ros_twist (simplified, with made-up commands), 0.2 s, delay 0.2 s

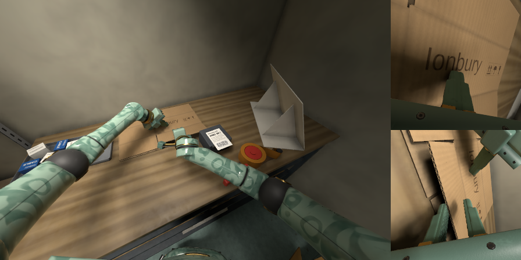R 567 115 53, 76 34 -56, 50 24 83, 25. L 679 200 29, 46 -46 -76, 33 -71 63, 0. Base. Head 3 45. Camera 141 4 531, 71 4 -71, 5 -100 0

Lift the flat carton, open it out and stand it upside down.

right_twist: {linear: {x: 0.060, y: 0.027, z: -0.017}, angular: {x: 0.02, y: -0.01, z: 0.00}}
right_gripper: {position: 0.024}
left_twist: {linear: {x: 0.000, y: 0.000, z: 0.000}, angular: {x: 0.00, y: 0.00, z: 0.00}}
left_gripper: {position: 0.000}
cmd_vel: {linear: {x: 0.000, y: 0.000}, angular: {z: 0.00}}
head: {pan: 0.00, tilt: 0.00}
